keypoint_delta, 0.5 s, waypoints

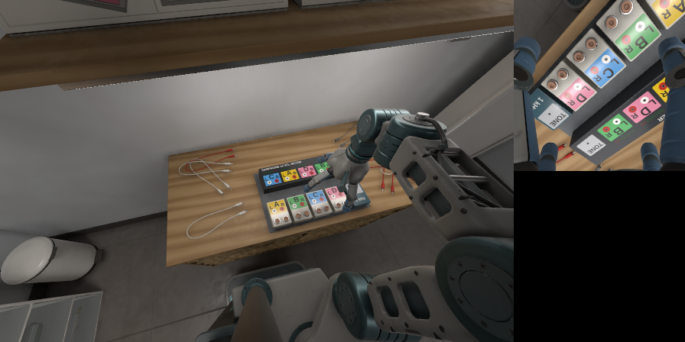R 257 520 256, 0 100 0, -25 0 97, 160, tips 0 -93 158, 93 0 158, 0 93 158, -93 0 158. Base. Head 78 60. Camera 699, 0 87 50, 100 0 0

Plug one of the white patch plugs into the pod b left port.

R500500500494500525506500474t500549504i472500506m500513493r528500506
